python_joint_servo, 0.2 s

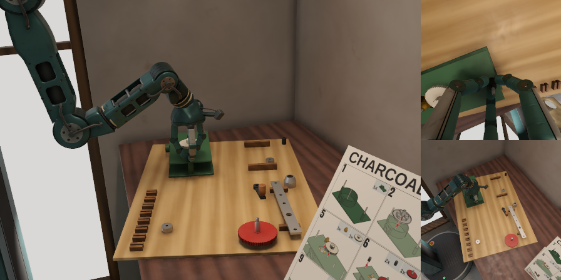R joints 1 4 117 17 -87 153, 441 17 75, -2 -4 -100, -87 -48 3, 13, tips 0 -13 152, 15 9 153, -12 7 152. Torso joints 757. Base. Camera 241 -1107 562, 21 91 -37, 97 -25 -5
arm.servo_j([0.025, 0.074, 2.037, 0.298, -1.510, 2.675])
arm.gripper.move(0.013)
arm.move_thumb(0.000, -0.013, 0.152)
arm.move_index(0.015, 0.009, 0.153)
arm.move_middle(-0.012, 0.007, 0.152)
torso.move(0.757)
base.move(0.000, 0.000, 0.000)

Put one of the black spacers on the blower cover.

arm.servo_j([0.025, 0.076, 2.043, 0.298, -1.517, 2.677])
arm.gripper.move(0.024)
arm.move_thumb(0.000, -0.020, 0.152)
arm.move_index(0.020, 0.012, 0.153)
arm.move_middle(-0.018, 0.010, 0.152)
